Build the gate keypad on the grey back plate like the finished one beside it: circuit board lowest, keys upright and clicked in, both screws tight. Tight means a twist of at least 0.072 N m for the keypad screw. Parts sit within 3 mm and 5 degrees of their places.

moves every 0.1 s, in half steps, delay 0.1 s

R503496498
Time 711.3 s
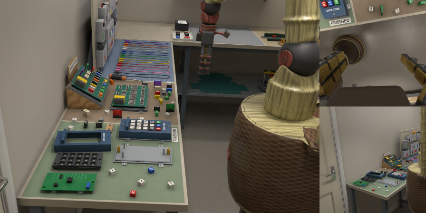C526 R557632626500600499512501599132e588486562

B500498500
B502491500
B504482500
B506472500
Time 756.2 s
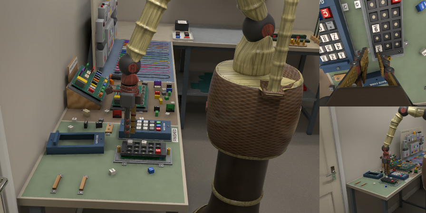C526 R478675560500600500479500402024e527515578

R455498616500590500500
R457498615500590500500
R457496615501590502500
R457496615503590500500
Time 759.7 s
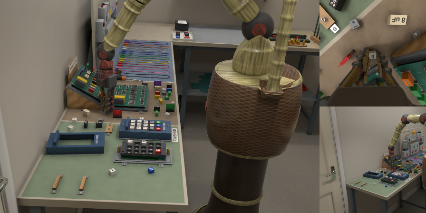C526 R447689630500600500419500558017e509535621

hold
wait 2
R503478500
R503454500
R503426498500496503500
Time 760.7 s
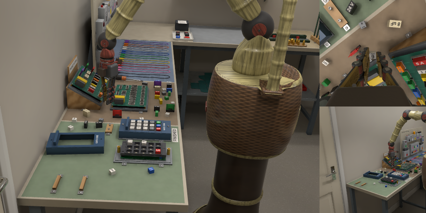C526 R449674627499600500413499550017e515522618

R557496390499414498500
R558498389499412498500
R559498391499412498500
R559498394499412498500
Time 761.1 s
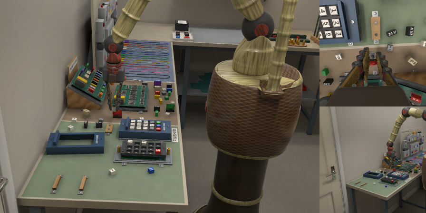C526 R460673606500600501400500494017e520517606

R559496394497412500500
R558496392497412500500
R558496392497412500500
R556496393499414498500
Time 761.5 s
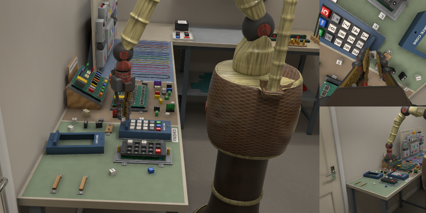C526 R472673584500600501422500438017e525513593

R555498399499418498500
R551498407499426498500
R545498418497434500500
R535502435497446500500
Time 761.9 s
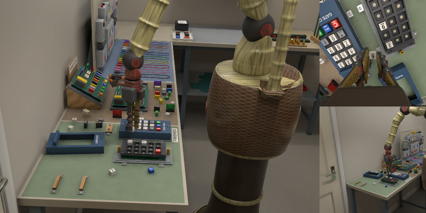C526 R483673564500600501468501405017e530512580

R527508451497458500500
R517518473499476498500
R509522489
R503514500498498501500
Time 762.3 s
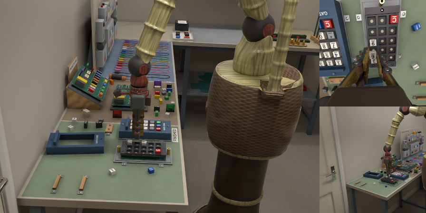C526 R489675553500600501498501400017e533513573

R501502502498500501500
hold
hold
hold
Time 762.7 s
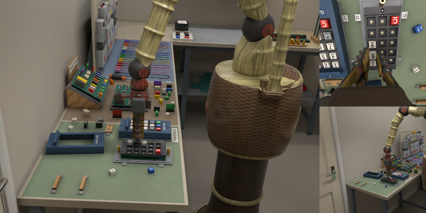C526 R489677553500600500499500400017e532514573

hold
hold
R500496503
hold
hold
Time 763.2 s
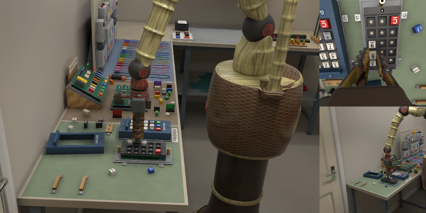C526 R489677553500600500499500400017e532514573

hold
R501504502
R500510503500500500510
R500514503500500500507
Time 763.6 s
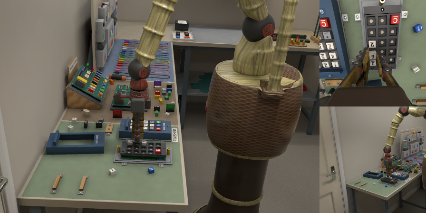C526 R488678553500600500499500400017e531515573

R500512503
R501506502
hold
hold
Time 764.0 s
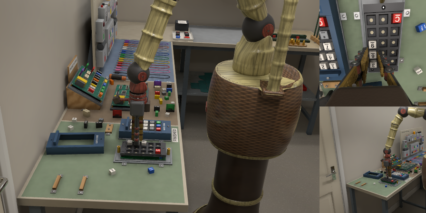C526 R488681553501600500499500400024e530517572

hold
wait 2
R505476506500504500503
R507458520500510500500
R515460556500532503500
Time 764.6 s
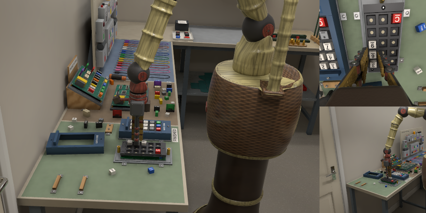C526 R488680553501600500498500400024e530516573

R528480593500556500500
R536494622500572500500
R533496629500578500500
R537498631500582500500
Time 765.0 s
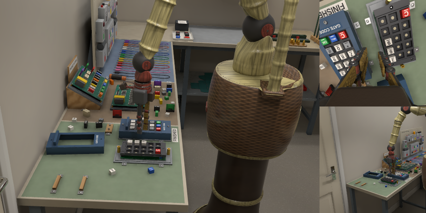C526 R492675568500600500466500406027e533510583

R537498631500582500500
R539498632502582499500
R537498634502582499500
R537498634502582499500
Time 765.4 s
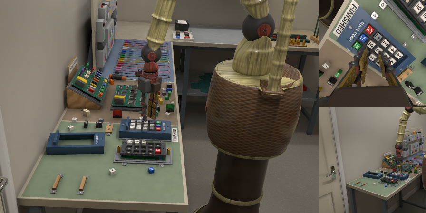C526 R499675594500600499421499439027e534507599

R537498634502582499500
R537498634503582500500
R537498634503582500500
R537498634502582499500
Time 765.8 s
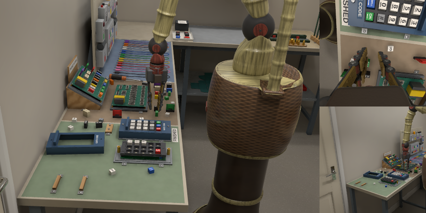C526 R505675621500600499400500491027e536506617

R537498634502582499500
R537498634502582499500
R537498631502580499500
R533496621503574498500
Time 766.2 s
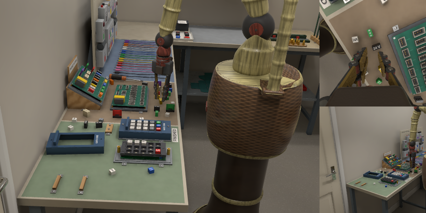C526 R512675647500600499411500545027e541506635

R529496609503566498500
R525498590504556499500
R521498574503546500500
R516498553502534499500
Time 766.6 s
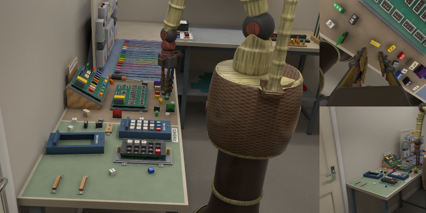C526 R518675669500600499441501581027e546507649

R510496537502524499500
R506498518502512499500
R502496506
hold
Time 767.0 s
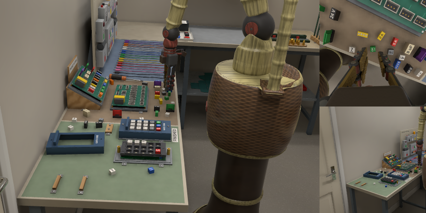C526 R520675677500600499457501590027e549508654

hold
hold
hold
R502498496
hold
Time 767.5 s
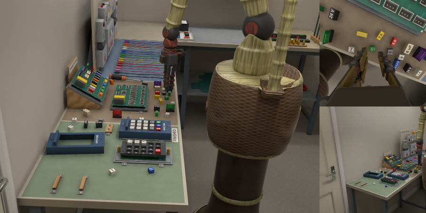C526 R520675677500600500457500590027e549508654

hold
hold
R502512496
R503528498500498500500
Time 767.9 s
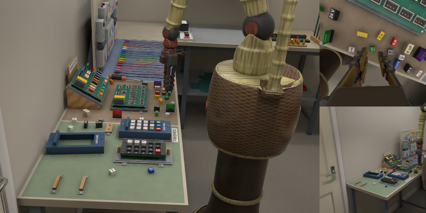C526 R520675677500600500457500590027e548508654

R503538498
R502538499501498502500
R502534496501498502500
R502532496501498502484
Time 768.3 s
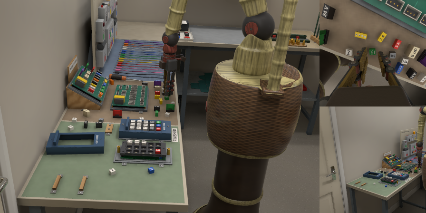C526 R520683677500600500456500590027e545514656

R502524499
R503518498
R502508499
hold
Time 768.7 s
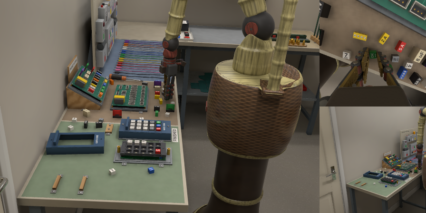C526 R520688677500600500455500589018e543518658

hold
hold
hold
R502476499500500500490
R500450497
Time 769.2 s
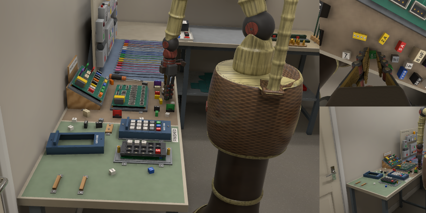C526 R520688677500600500455500589017e543519659

R500422490500504500500
R502414472499512498500
R495436435500530500500
R490470394499548498500
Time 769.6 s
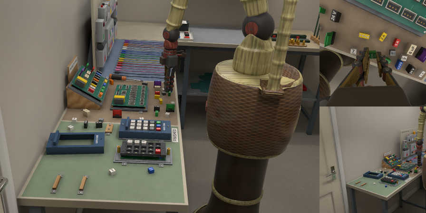C526 R520674674500600500460500592017e548508653

R489494368499560498500
R486498364498562501500
R488498363498564501500
R491498364497564502500
